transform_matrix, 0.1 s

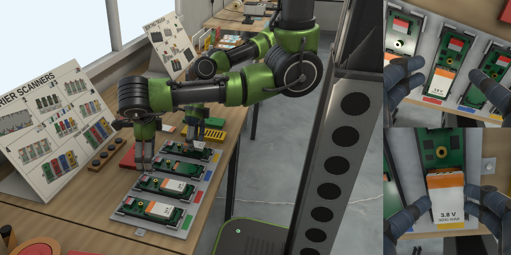R 301 70 52, 0 0 -100, 0 -100 0, 36, tips 0 -27 145, 12 27 146, -12 26 146. L 366 272 107, 0 0 -100, 24 -97 0, 52, tips 0 35 145, 12 -34 146, -12 -34 146. Base. Camera 39 881 623, 27 -81 -52, -95 -32 0
right matrix: 1.000 0.001 0.002 0.301 0.001 -1.000 0.001 0.070 0.002 -0.001 -1.000 0.052; gripper: 0.036; thumb: 0.000 -0.027 0.145; index: 0.012 0.027 0.146; middle: -0.012 0.026 0.146
left matrix: 0.970 0.242 0.001 0.366 0.242 -0.970 0.001 0.272 0.001 0.000 -1.000 0.107; gripper: 0.052; thumb: 0.000 0.035 0.145; index: 0.012 -0.034 0.146; middle: -0.012 -0.034 0.146
base: 0.000 0.000 0.000

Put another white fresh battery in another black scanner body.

right matrix: 1.000 0.001 0.002 0.301 0.001 -1.000 0.001 0.071 0.002 -0.001 -1.000 0.051; gripper: 0.022; thumb: 0.000 -0.022 0.143; index: 0.012 0.024 0.145; middle: -0.012 0.022 0.145
left gripper: 0.051; thumb: 0.000 0.034 0.145; index: 0.012 -0.035 0.146
